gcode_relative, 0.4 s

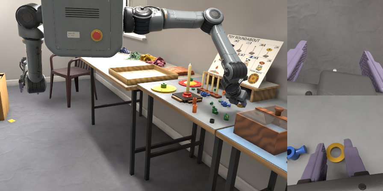R 37 -782 852, 49 -58 -65, -75 -66 1, 31. L 479 454 754, 21 11 -97, 1 -99 -11, 94. Base. Camera -1173 -177 1300, 94 -7 -32, -6 -100 4

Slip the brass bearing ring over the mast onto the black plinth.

T1 G91 G1 X48.4 Y53.7 Z54.3 A2.7 B3.2 C13.2 S0.0
